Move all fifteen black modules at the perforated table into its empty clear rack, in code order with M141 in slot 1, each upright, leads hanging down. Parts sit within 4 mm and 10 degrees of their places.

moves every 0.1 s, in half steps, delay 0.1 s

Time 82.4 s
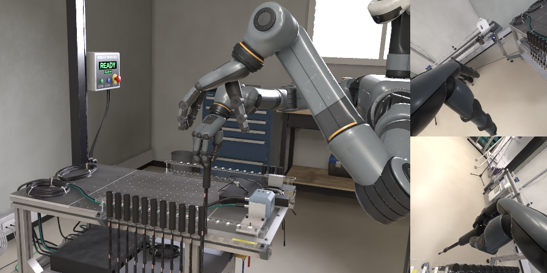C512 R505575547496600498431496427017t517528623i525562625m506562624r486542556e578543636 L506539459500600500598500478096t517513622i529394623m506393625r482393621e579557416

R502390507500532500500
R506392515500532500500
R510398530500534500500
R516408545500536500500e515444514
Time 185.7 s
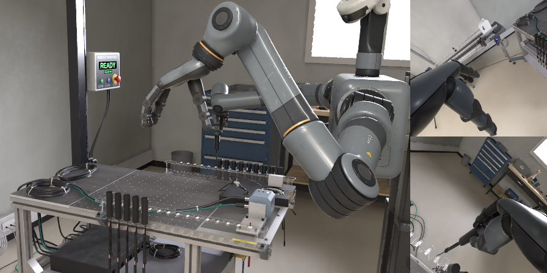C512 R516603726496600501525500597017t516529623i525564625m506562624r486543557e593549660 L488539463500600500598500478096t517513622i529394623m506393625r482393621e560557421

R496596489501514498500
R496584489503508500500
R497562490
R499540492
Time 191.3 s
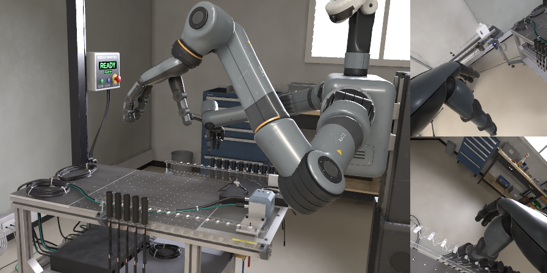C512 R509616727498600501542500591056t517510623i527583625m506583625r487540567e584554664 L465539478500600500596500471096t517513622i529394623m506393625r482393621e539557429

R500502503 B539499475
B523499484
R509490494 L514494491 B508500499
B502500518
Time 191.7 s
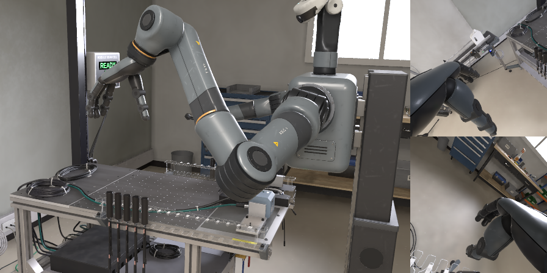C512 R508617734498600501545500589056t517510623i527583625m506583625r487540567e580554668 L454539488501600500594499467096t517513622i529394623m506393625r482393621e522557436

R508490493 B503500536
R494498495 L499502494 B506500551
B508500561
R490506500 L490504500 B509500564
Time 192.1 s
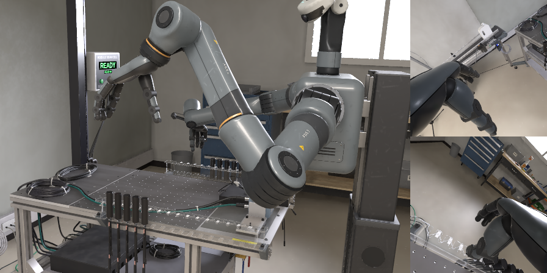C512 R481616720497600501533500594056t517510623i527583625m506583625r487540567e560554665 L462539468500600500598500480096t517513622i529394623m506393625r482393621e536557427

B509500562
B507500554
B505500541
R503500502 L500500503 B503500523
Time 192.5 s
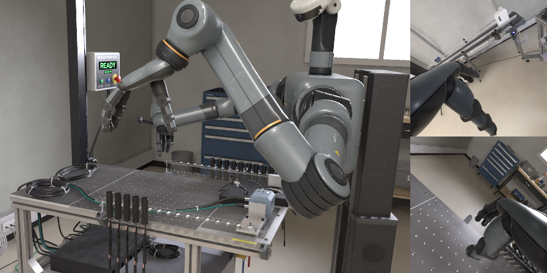C512 R448615697497600501516500599056t517510623i527583625m506583625r487540567e537555658 L474539446499600500600501497096t517513622i529394623m506393625r482393621e552557420

hold
R502502507 L497500508
L501498506
hold
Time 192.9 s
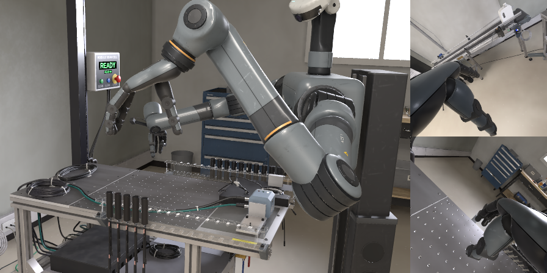C512 R448616698497600500516500599056t517510623i527583625m506583625r487540567e536554657 L473539447500600500600500497096t517513622i529394623m506393625r482393621e553557419

hold
L500500497
R500500500
hold
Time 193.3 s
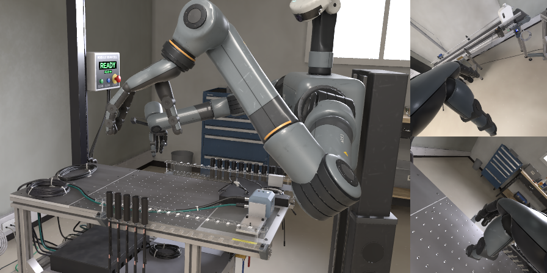C512 R448616698497600500516500599056t517510623i527583625m506583625r487540567e536554657 L473539447500600500600500497096t517513622i529394623m506393625r482393621e553557419

hold
hold
R499494489498492499500
R497488475497482498500
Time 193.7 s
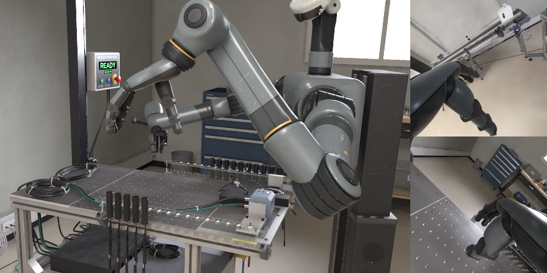C512 R448615697498600500514500599056t517510623i527583625m506583625r487540567e536554658 L473539447500600500600500497096t517513622i529394623m506393625r482393621e553557419

R496482456495470496500
R495476441492456497500
R493472424491444496500
R491468410489434494500
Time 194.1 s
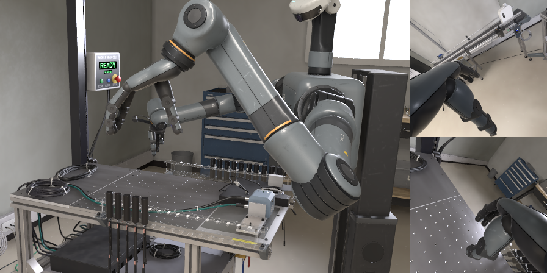C512 R447610682502600495476505597056t517510623i527583625m506583625r487540567e543550662 L473539447500600500600500497096t517513622i529394623m506393625r482393621e553557419

R491472403489430494500
R494476402491428496500e528468516
R495482401491428496500
R497486402492428497500
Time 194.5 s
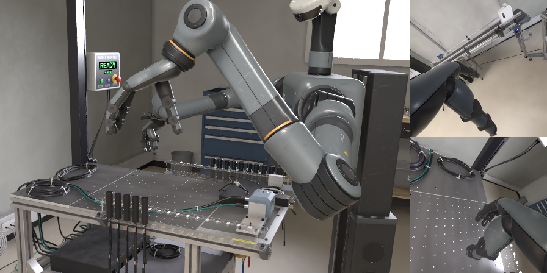C512 R446605663508599493435511575056t517510623i527583625m506583625r487540567e549544666 L473539447500600500600500497096t517513622i529394623m506393625r482393621e553557419

R497490402491430498500
R500494402493428500500
R501498400493428500500
R503502401494428501500
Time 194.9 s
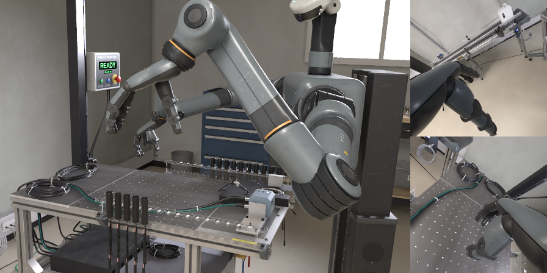C512 R446603642512599495406513531056t517510623i527583625m506583625r487540567e550543666 L473539447500600500600500497096t517513622i529394623m506393625r482393621e553557419

R505506398493428502500
R507510399493428502500e486504495
R507514402494428505500
R510518402494430505500
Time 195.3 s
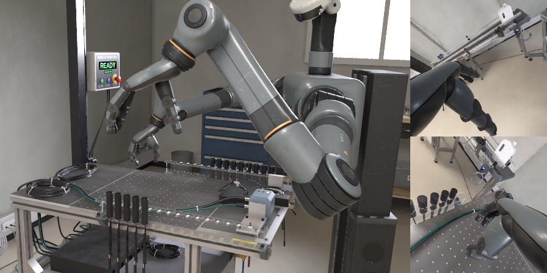C512 R447605620511599499403510476056t517510623i527583625m506583625r487540567e547545665 L473539447500600500600500497096t517513622i529394623m506393625r482393621e553557419

R513522401494430505500
R513526401494428508500
R514530403496428509500
R516530407496432509500
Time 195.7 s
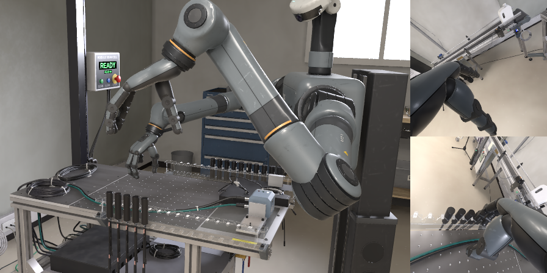C512 R450611599505600501429504430056t517510623i527583625m506583625r487540567e541551661 L473539447500600500600500497096t517513622i529394623m506393625r482393621e553557419

R516528417496438509500
R512526431495450506500
R509522452496464505500
R506514469498476503500
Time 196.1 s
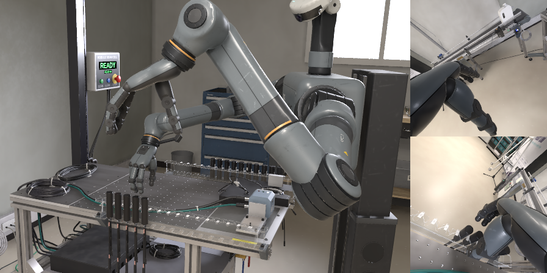C512 R453617583500600500460499408056t517510623i527583625m506583625r487540567e534557655 L473539447500600500600500497096t517513622i529394623m506393625r482393621e553557419

R504504485499488502500
hold
hold
hold
hold
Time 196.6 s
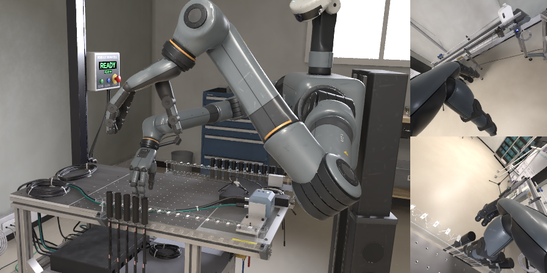C512 R453617581499600499465499406056t517510623i527583625m506583625r487540567e533558654 L473539447500600500600500497096t517513622i529394623m506393625r482393621e553557419

R499512502t500504501i500498500m500497500
R499524502499500502500t500509500i499492499m500491499
R500534500t500512500i499489500m500488500e498508496
R500540500t500511500i499488500m500488500
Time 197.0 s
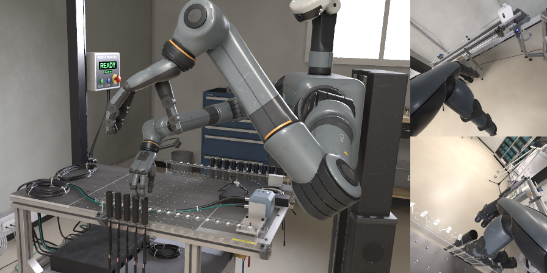C512 R453623581498600499465498406037t517520624i526574625m506573625r487540567e533560654 L473539447500600500600500497096t517513622i529394623m506393625r482393621e553557419

R500536500t500510500i499488500m500488500
R500528500t500510500i499489500m500492500
R500514500t500506500i499494500m500494500
R500504500t500499500i500499500m500499500
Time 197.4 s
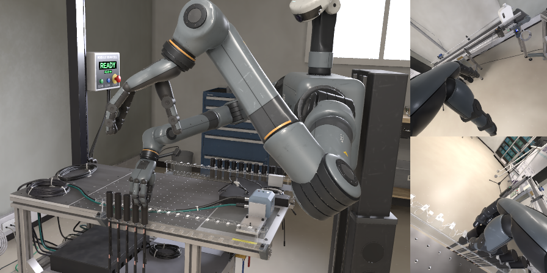C512 R452627581498600499465498406020t517527624i525564625m506564625r487540567e533562653 L473539447500600500600500497096t517513622i529394623m506393625r482393621e553557419

R497496490t501512496i500494498m500494497r500500499
R492492481t503525491i499488496m500489495r500500497
R489490474t503529489i499486495m500487494
R489492471i499485494r500500497
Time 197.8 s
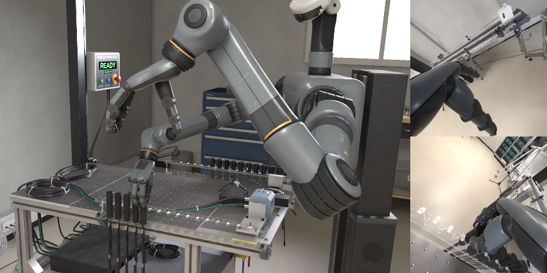C512 R451626577498600499465498406017t517529623i525564625m506563624r487540564e531562651 L473539447500600500600500497096t517513622i529394623m506393625r482393621e553557419

R489494471t503529489i499483494m500484493r500500497
R489494474t503528489m500485493r500500497
R491496473i499484495m500485494r500500497
R491498476t503527490i499485495m500486494r500500497
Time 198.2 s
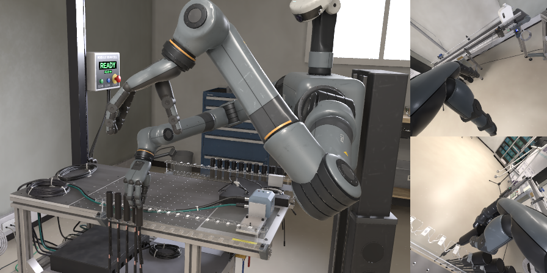C512 R449625571498600499465498406017t517529623i525563625m506563625r487540560e527564647 L473539447500600500600500497096t517513622i529394623m506393625r482393621e553557419

R497500485t503525491i499486495m500487494
Rt503523492m500487495r500501498
R500498500t503522493i499487496m500488495
Rt503521493i499488496r500501499
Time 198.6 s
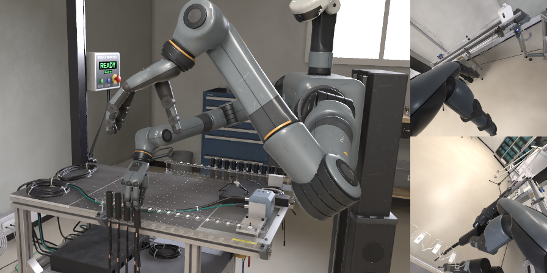C512 R448626570498600499465498406017t517529623i525563625m506562625r487541558e526564646 L473539447500600500600500497096t517513622i529394623m506393625r482393621e553557419

Rm500489495r500501499
Rt502520493r500501499
Rt502520494r500501499
hold
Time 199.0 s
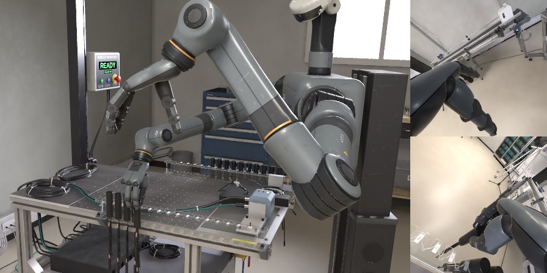C512 R448625570498600499465498406017t517529623i525563625m506562625r486543557e526564646 L473539447500600500600500497096t517513622i529394623m506393625r482393621e553557419

Rt502522493
hold
hold
Rt503523492m500489495
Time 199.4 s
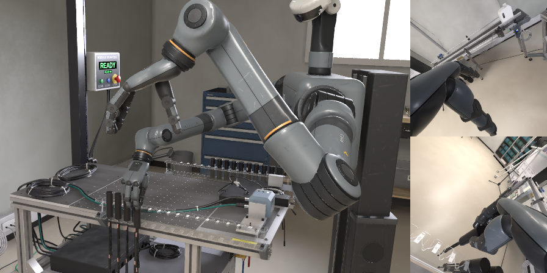C512 R448625570498600499465498406017t517528623i525563625m506562624r486543556e526564646 L473539447500600500600500497096t517513622i529394623m506393625r482393621e553557419

Ri499487496
Rm500488495
Rt502524492
hold
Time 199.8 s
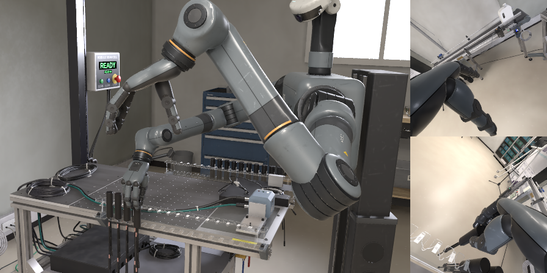C512 R448625570498600499465498406017t517529623i525563625m506562624r486543556e526564646 L473539447500600500600500497096t517513622i529394623m506393625r482393621e553557419

hold
Rt503523493
hold
hold
